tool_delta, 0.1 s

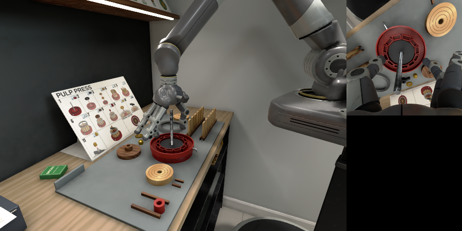R -18 308 678, 0 100 -2, -83 -1 -56, 99, tips 0 -62 176, 30 121 160, 0 60 178, -30 123 158. Base. Camera 429, -1 35 94, 100 2 0

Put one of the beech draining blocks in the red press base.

R525530490499515511505t500497499i500504497m500503499r500501500 B500500500
